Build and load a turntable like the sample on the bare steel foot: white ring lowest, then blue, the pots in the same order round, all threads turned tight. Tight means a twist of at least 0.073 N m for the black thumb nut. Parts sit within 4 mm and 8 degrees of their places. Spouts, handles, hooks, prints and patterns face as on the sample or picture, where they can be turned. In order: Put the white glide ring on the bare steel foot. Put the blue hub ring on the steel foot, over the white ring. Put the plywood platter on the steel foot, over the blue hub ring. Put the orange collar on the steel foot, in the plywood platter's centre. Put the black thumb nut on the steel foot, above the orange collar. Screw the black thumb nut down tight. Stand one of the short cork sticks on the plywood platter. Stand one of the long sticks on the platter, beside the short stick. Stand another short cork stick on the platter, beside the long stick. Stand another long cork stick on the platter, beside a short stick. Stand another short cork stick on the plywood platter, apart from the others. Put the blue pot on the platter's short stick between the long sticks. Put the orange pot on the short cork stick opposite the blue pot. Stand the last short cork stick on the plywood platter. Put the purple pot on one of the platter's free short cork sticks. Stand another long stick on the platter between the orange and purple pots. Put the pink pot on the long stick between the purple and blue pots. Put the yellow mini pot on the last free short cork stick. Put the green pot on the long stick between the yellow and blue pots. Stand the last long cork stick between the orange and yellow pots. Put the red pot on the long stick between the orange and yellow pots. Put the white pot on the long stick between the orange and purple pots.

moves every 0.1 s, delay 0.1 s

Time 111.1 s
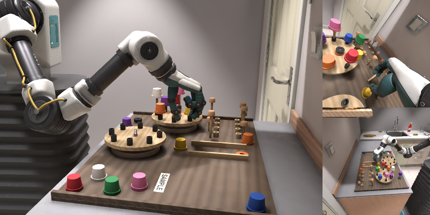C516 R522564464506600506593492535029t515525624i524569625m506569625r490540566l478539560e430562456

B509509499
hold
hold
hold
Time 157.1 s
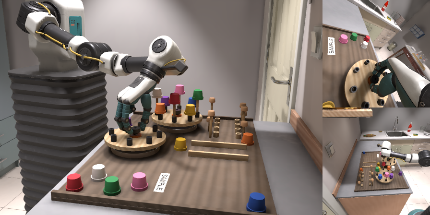C516 R484572455499600500417500444028t515525624i524568625m506567625r489543556l478542551e446531523

Ri500501500m500502500r500499502l500500502
Rr500498506l501498505
Rr500499504l500499503
Ri500501500r501497504l501498505
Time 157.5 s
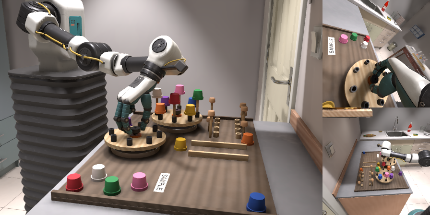C516 R484572455499600500417500444030t514524624i524569625m506570625r490541560l478540555e446531523

Rr501498504l501499504
R499498501499497499500
R499498501499490499500r500500502
R498499501500480500500r500500502l500500501
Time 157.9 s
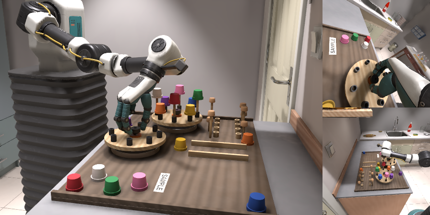C516 R485572455500600500421500439031t514524624i524570625m506570625r491539564l479539559e444535524

R499498501500470500500
R499498502500462500500r500501501
R499498502500456500500
R499498502500452500500
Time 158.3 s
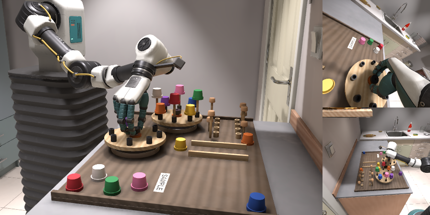C516 R484572455500600500465500406031t514524624i524570625m506570625r491540565l479539559e434551525

R499498501500452499500
R499498501500451499500
R499498501500451500500
R500498501500451500500
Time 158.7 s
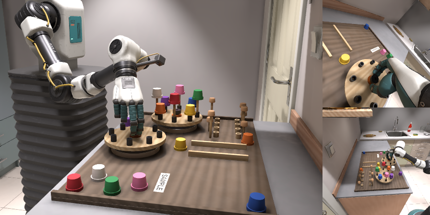C516 R484572455500600500537500407031t514524624i524570625m506570625r491540565l479539559e417560520

R500498501500451499500
R500497502500451499500
R499497502500452500500
R499498501501451500500
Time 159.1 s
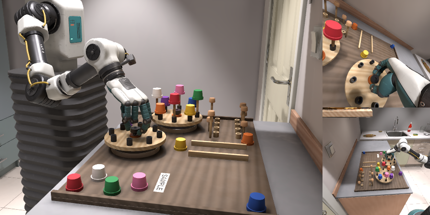C516 R484572455499600500590500457031t514524624i524570625m506570625r491540566l479539559e404556508

R500498500501451500500
R500497500501452499500
R500497501501454499500
R499497501500457500500t501504500i500496500m500495500
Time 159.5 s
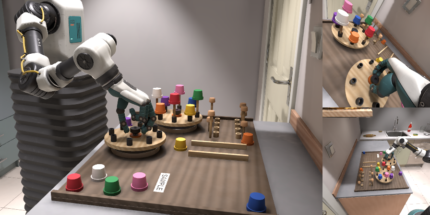C516 R484572455499600500596500527031t514524624i524570625m506570625r491540566l479539559e409545500

R499497501500464500500
R499497502500470500500t500504500i500496500
R499498502500477500500t500502500i499500500m500499499
R499498502500486500500t500506498i499498499m500497498r499500499l500500499
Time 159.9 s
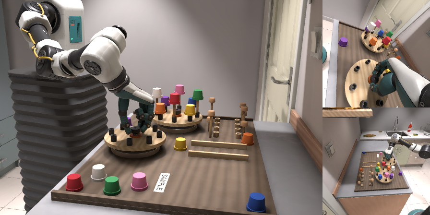C516 R485572455499600501574500567024t515527624i524566625m506566626r491540566l479539559e423530500

R499498502500497500500t501511497i499496499m500495498r499500497l501500497
R499498502499507500500t500511497
R498497502499518500500t500511497i500495499m500495498r500500497
R498498502500526500500t500511497m500494498r500500497l501500498
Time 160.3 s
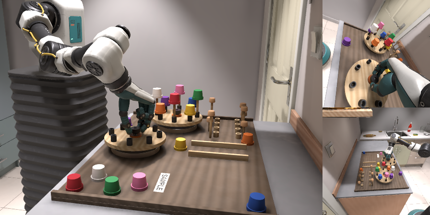C516 R484572454499600500580500561022t515528624i524566625m506565625r490540563l479539556e420534500

R499498502500532500500l500500498
R499498502500539500500i499495499r500500497l500500498
R499498502500544499500t502511498r500501497l500500498
R499498502500548499500
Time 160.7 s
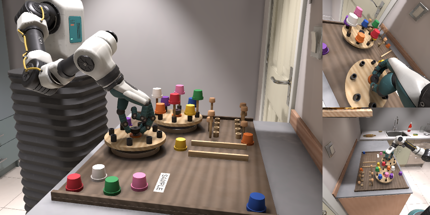C516 R484572455500600501600500508022t515529624i524565625m507565625r490540559l479539554e405548501

R500498502500549500500r500501498l500501498
R500498502500550500500
R500498502500550500500
R500498502500550500500r500501499l500501499
